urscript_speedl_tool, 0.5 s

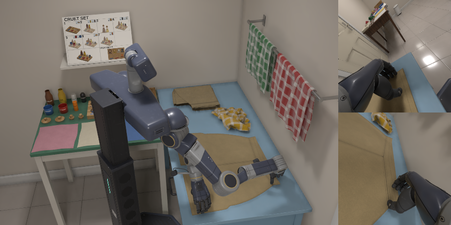R 475 1321 1282, 0 100 0, 35 0 94, 38, tips 15 20 124, 21 73 126, 4 73 125, -12 74 122, -27 75 109. L 77 1321 1111, 0 100 0, -26 0 97, 39, tips 15 -19 125, 21 -74 125, 4 -73 125, -12 -74 122, -28 -75 109. Base. Camera 2117, -3 57 82, 100 4 0

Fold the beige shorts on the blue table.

speedl(in_tool([0.001, 0.013, -0.001, 0.00, 0.00, 0.00]), a=5) # right
rq_move(196) # right
set_thumb([0.001, 0.007, 0.001]) # right
set_index([0.000, -0.020, -0.001]) # right
set_middle([0.000, -0.017, 0.000]) # right
set_ring([0.000, -0.018, 0.000]) # right
set_little([0.000, -0.018, 0.000]) # right
speedl(in_tool([0.001, 0.014, 0.000, 0.00, 0.00, 0.00]), a=5) # left
rq_move(195) # left
set_thumb([0.000, -0.013, 0.000]) # left
set_index([0.000, 0.014, 0.000]) # left
set_middle([0.000, 0.016, 0.000]) # left
set_ring([0.000, 0.018, 0.000]) # left
set_little([0.000, 0.018, 0.000]) # left
set_base([0.000, 0.000, 0.000])
